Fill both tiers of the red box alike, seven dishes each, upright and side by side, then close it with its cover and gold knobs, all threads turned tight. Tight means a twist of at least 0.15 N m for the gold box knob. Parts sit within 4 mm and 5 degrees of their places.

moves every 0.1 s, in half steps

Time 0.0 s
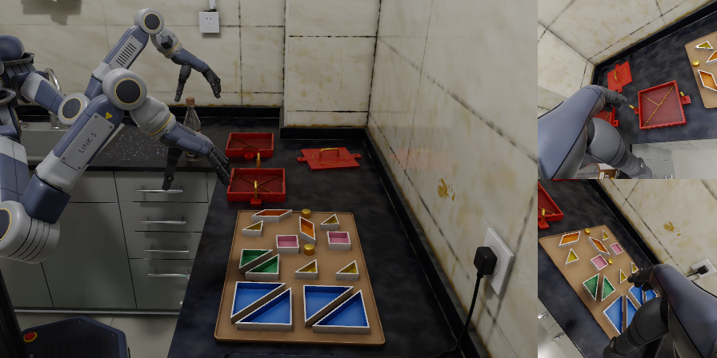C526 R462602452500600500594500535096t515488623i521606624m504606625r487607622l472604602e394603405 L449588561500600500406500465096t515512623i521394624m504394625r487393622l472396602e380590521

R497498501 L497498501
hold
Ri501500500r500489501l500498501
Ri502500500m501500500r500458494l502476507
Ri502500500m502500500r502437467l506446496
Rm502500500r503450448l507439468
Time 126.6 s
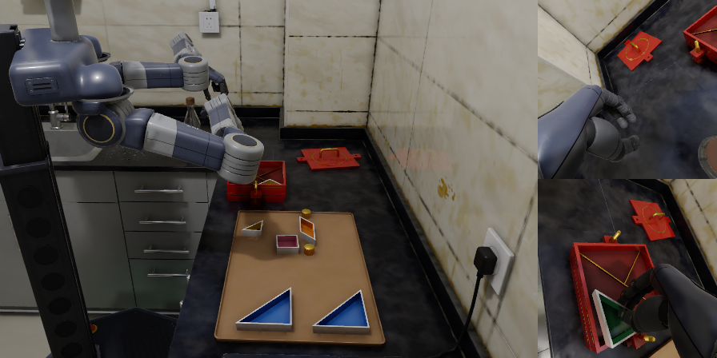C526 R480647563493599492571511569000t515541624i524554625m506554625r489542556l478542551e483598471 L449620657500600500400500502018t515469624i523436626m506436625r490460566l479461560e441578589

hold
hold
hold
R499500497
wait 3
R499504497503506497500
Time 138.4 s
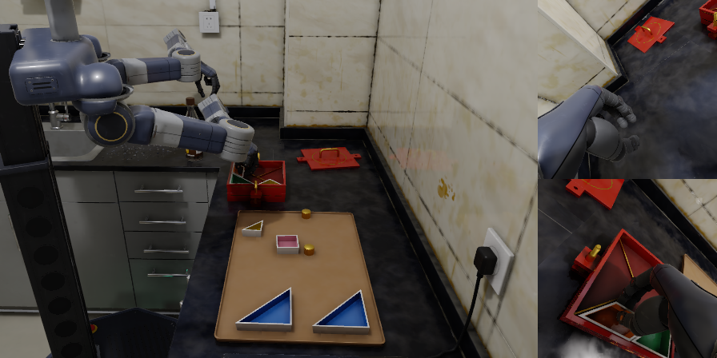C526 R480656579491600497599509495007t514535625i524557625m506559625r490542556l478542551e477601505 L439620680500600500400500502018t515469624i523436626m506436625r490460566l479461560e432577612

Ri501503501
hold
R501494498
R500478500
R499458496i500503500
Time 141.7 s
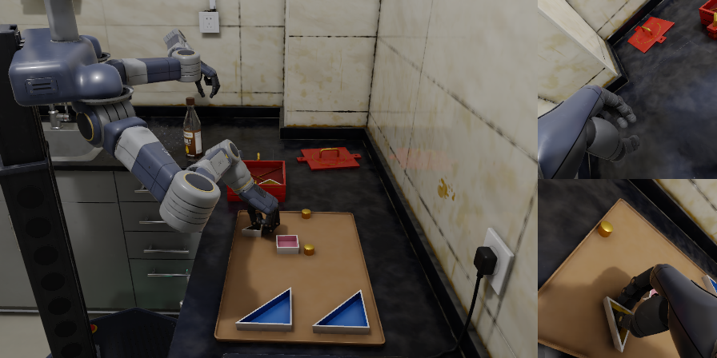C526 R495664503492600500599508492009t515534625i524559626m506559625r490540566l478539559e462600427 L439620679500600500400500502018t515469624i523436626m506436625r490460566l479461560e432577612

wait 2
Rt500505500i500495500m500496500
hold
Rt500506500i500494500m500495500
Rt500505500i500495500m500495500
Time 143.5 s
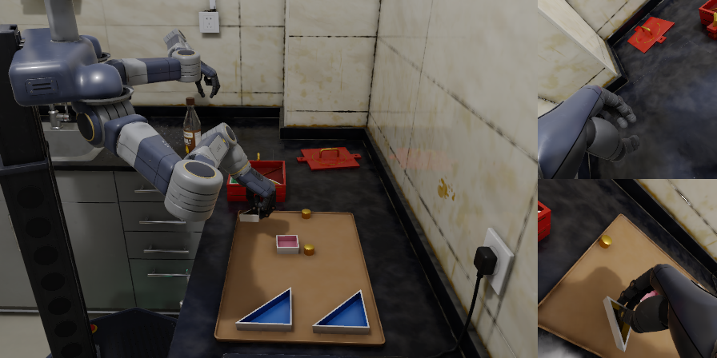C526 R492651506492600500600508499000t515541624i523554626m506554625r490540558l479540553e465593428 L439620679500600500400500502018t515469624i523436626m506436625r490460566l479461560e432577612

R435458573499470502500
R432476587499468502500
R436488594500468500500r499501499l500501499e555506593
R447496600500468500500e551502604
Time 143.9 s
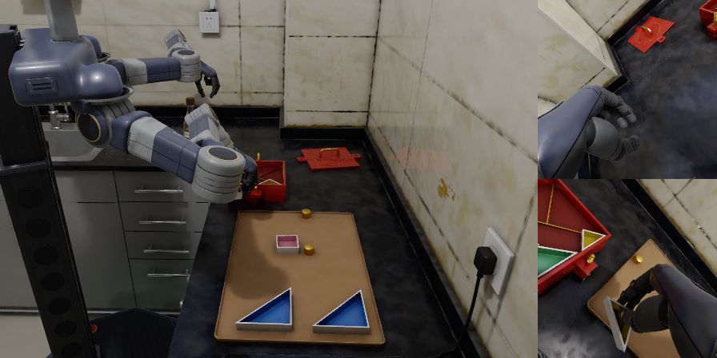C526 R479645525492600497597509523000t515541624i523554626m506554625r490541557l478541552e476592443 L439620679500600500400500502018t515469624i523436626m506436625r490460566l479461560e432577612

R462498605500468500500e542502605
R484500611502470501500r500501499l500500499e530502597
R502500613502470501500e521500587
R520500608502468501500e512496576
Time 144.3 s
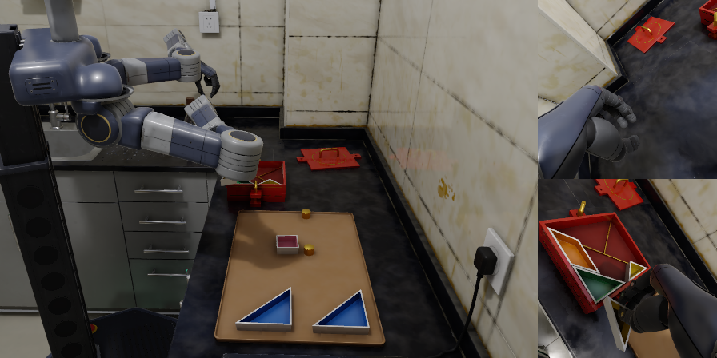C526 R475645549492600495589509545000t515541624i523554626m506554625r490542556l478542551e484592465 L439620680500600500400500502018t515469624i523436626m506436625r490460566l479461560e432577612

R536500605502468501500e508490568
R545502598503470499500
R546504588503472499500
R538508563503478499500
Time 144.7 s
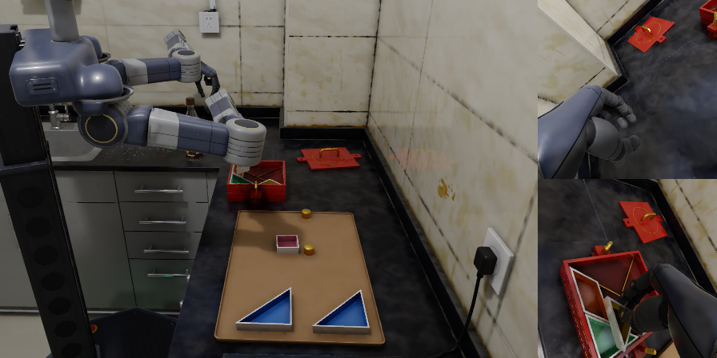C526 R483645571493600493576509564000t515541624i523554626m506554625r490542556l478542551e485591480 L439620680500600500400500502018t515469624i523436626m506436625r490460566l479461560e432577612

R527510539503486499500
R516506516
hold
hold
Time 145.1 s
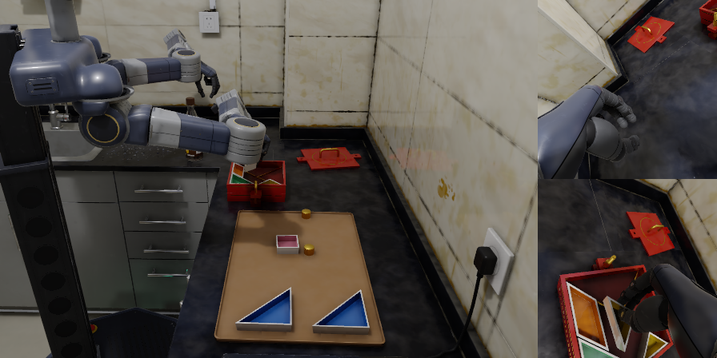C526 R487647577494600494572509569000t515541624i523554626m506554625r490542556l478542551e485592483 L439620680500600500400500502018t515469624i523436626m506436625r490460566l479461560e432577612

hold
hold
hold
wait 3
R498506495501502496500
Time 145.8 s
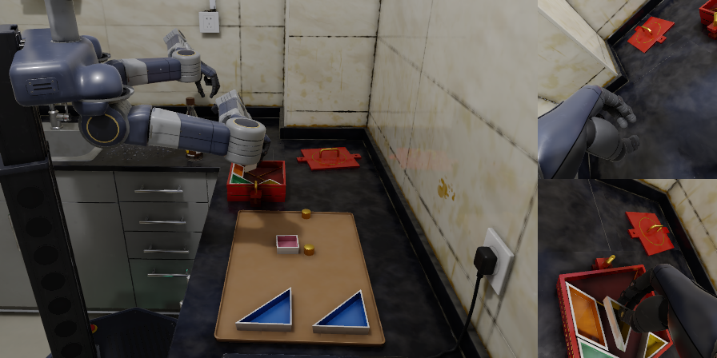C526 R487647576494600494572508569000t515541624i523554626m506554625r490542556l478542551e485592483 L439620680500600500400500502018t515469624i523436626m506436625r490460566l479461560e432577612

R496514494504504493500e499504497
R495520496504504495500
R499522497
R499524497
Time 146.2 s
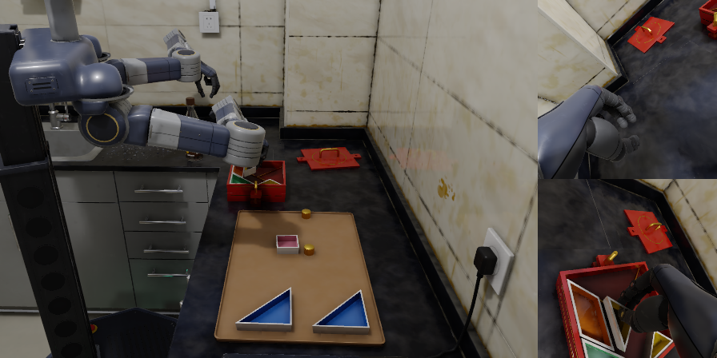C526 R487651576497600496574505567000t515541624i523554626m506554625r490542556l478542551e484594482 L439620680500600500400500502018t515469624i523436626m506436625r490460566l479461560e432577612

R497524497
R497520497
R499512497501500498500
R501508498
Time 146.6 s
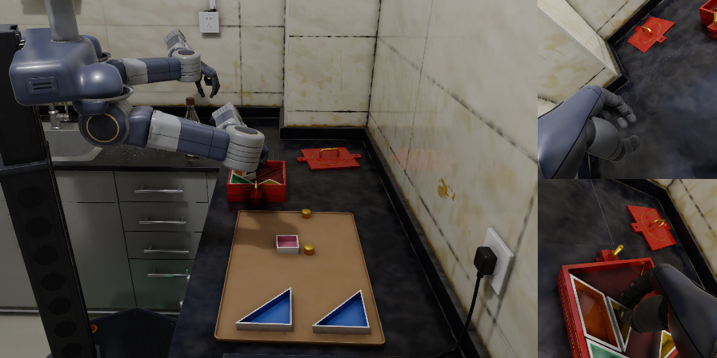C526 R487656576498600496574505567000t515541624i523554626m506554625r490542556l478542551e484597482 L439620680500600500400500502018t515469624i523436626m506436625r490460566l479461560e432577612

R500504500
hold
hold
Rt502511496i499494497m500495497
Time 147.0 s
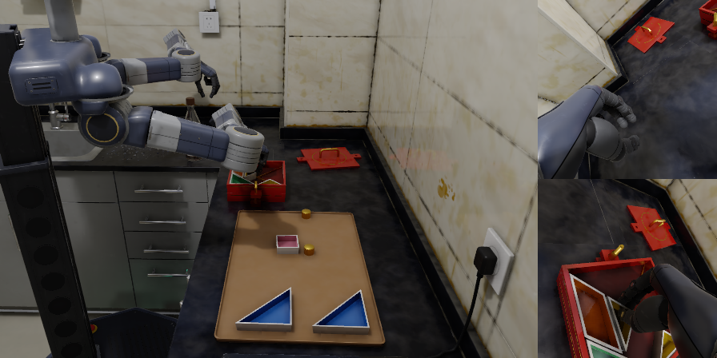C526 R487656576498600496574504567000t515541624i523553626m506554625r490542556l478542551e483597482 L439620680500600500400500502018t515469624i523436626m506436625r490460566l479461560e432577612

Rt501504499i500498499m500498499
Rt500499500i500501500m500501500
Rt500498500i500502500m500502500
Rt500497500i500504500m500504500
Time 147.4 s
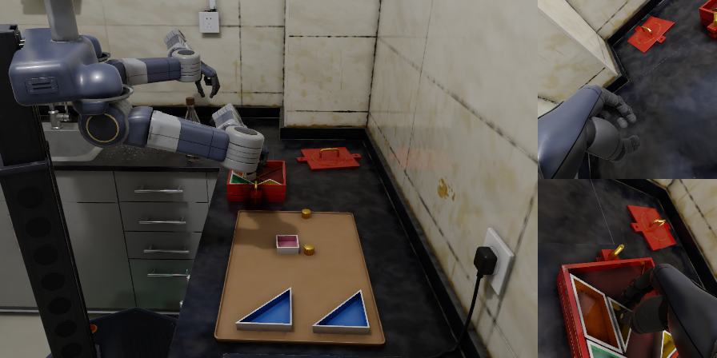C526 R487656576498600496574504567002t515538624i524555625m506555624r490542556l478542551e483597482 L439620680500600500400500502018t515469624i523436626m506436625r490460566l479461560e432577612

Rt500497499i500504500m500504500
Rt500498500m500504501
Rt500498500i500502500m500501500r500498502l500499501
Rr500498506l501498505
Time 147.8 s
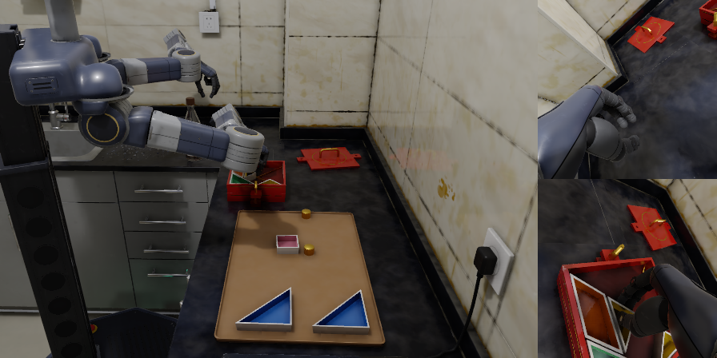C526 R487656576498600496574504567008t514535624i524559625m506559625r490541557l478541551e483597482 L439620680500600500400500502018t515469624i523436626m506436625r490460566l479461560e432577612

Rl500499504
R499494497l501499503
R499476497r500500502l501498503e504484499
R499456491m500500501r500500502e507470498
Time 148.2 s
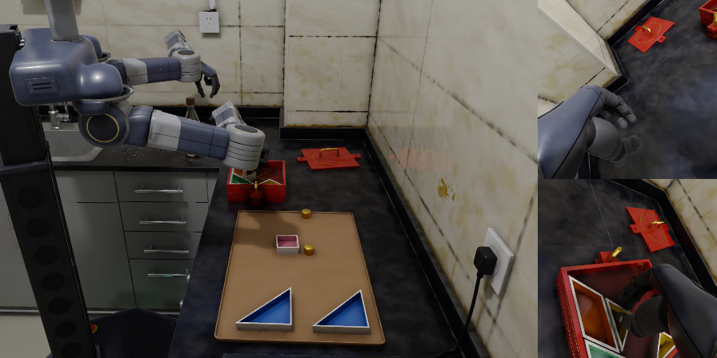C526 R487653576498600496574504567009t514535624i524559625m506559625r490540562l479538557e484596482 L439620680500600500400500502018t515469624i523436626m506436625r490460566l479461560e432577612

R493442464499506502500r500500502l501499502
R488440428499512504500r500500502l500500501
R484458397497516503500r500500502l500501501
R482480380497518503500r500500502e492492404
